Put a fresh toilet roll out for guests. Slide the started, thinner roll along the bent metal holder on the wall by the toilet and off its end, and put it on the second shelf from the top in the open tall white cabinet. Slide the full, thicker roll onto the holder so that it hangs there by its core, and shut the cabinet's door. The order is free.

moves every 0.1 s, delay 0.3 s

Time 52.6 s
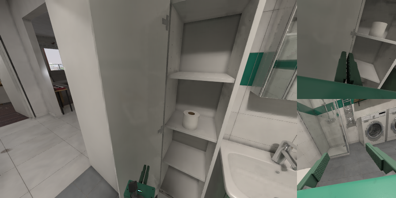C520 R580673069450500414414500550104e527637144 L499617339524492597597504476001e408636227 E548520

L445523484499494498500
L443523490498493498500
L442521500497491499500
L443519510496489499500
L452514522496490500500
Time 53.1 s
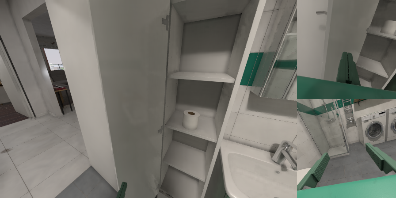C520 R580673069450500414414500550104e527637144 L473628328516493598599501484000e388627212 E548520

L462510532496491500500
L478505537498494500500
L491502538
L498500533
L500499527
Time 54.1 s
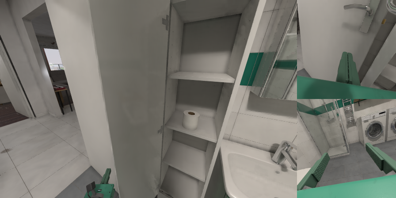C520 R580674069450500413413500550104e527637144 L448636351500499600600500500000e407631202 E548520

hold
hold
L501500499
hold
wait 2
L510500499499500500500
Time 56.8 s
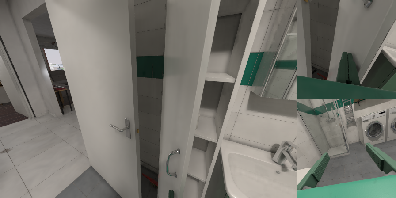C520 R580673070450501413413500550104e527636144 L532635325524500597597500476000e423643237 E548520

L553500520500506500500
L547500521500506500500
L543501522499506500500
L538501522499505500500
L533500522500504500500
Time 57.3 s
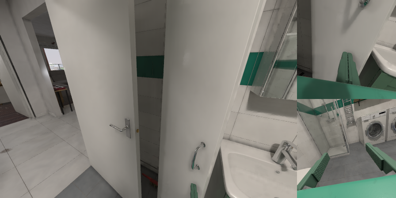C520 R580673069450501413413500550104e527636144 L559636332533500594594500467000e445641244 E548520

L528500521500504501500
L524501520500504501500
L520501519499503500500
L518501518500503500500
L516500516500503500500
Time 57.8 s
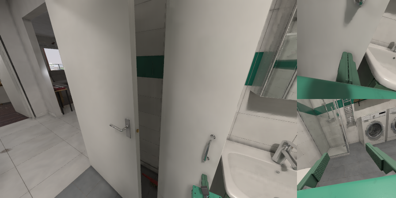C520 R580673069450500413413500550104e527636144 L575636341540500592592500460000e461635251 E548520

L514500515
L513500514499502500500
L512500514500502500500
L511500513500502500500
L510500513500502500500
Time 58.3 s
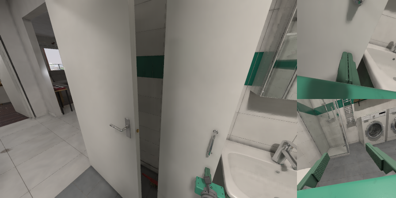C520 R580673069450500413413500550104e527636144 L585636351544500590590500456000e469630256 E548520

L510500512
L509501512500502500500
L509500512
L507500510499502500540
L501500500499501500540
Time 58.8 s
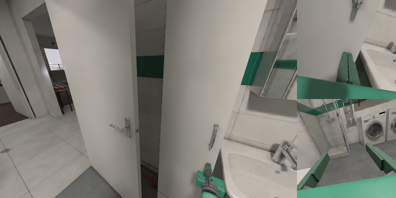C520 R580673069450500413413500550104e527636144 L590636357546500589589500454000e475625261 E548520

L494501488500500500540
L487501475500500500540
L483501469500500500540
L481500467500500500540
L483500469500500500540
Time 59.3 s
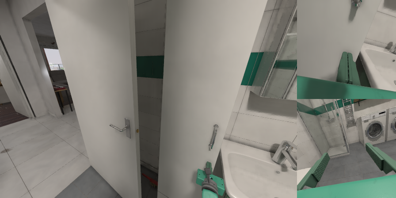C520 R580673069450500413413500550104e527636144 L591636357548500588588500452003e476624262 E548520

L486499475501500500540
L490499482501500500540
L495499491500500500540
L499499498500500500540
L500500500500500500540
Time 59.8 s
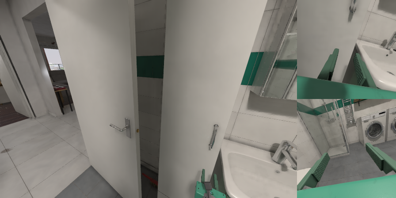C520 R580673069450500413413500550104e527636144 L583636342548501588588500452046e465633253 E548520

L500500500500499500536
L500500500
L500500500500500500500
hold
hold
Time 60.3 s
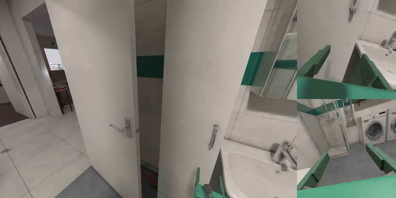C520 R580673069450500413413500550104e527636144 L582636341548501588588500452091e463634252 E548520

hold
hold
hold
hold
hold
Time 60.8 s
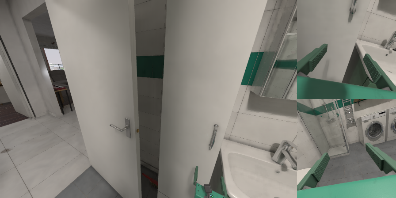C520 R580673069450500413413500550104e527636144 L582636341548501588588500452104e463634252 E548520

hold
hold
hold
hold
hold
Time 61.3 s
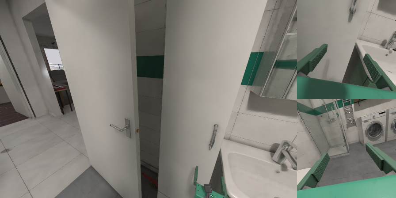C520 R580673069450500413413500550104e527636144 L582636341548501588588500452104e463634252 E548520

done
